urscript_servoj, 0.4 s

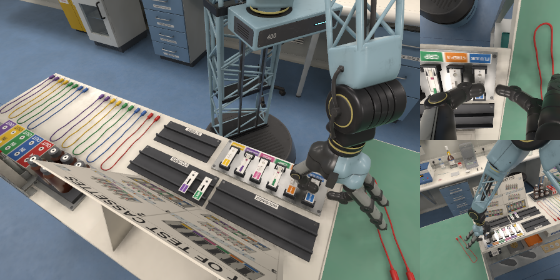R joints 31 41 15 110 -15 28 -44, 657 -200 26, 6 3 -100, 80 60 6, 20, tips 0 -22 158, 30 123 158, 0 21 161, -30 124 157. Torso joints 523. Camera 818 -538 565, -62 22 -75, 40 92 -5
servoj([0.5497, 0.7178, 0.2595, 1.9266, -0.2570, 0.4874, -0.7762])
rq_move(222)
set_thumb([0.000, -0.022, 0.158])
set_index([0.030, 0.123, 0.158])
set_middle([0.000, 0.021, 0.161])
set_ring([-0.030, 0.124, 0.157])
set_torso([0.523])

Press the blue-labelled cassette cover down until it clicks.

servoj([0.6122, 0.6790, 0.2938, 1.9464, -0.2416, 0.5050, -0.8234])
rq_move(212)
set_thumb([0.000, -0.028, 0.164])
set_index([0.030, 0.125, 0.157])
